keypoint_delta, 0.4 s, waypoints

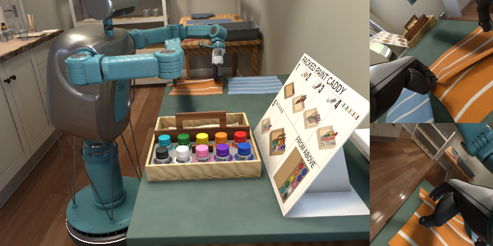R -80 482 1505, 0 100 3, 5 -3 100, 59, tips 15 10 124, 21 84 125, 4 84 125. L 119 476 1487, 0 100 1, 5 -1 100, 0, tips 12 -45 122, 22 -55 126, 4 -62 124. Base. Camera 518, -3 42 90, 100 7 0

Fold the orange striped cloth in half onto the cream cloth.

R501500488501500513500502484t500507500i500491500m500490500 L500500501500500499500500499t507480491i497519491m501505498 B500500500
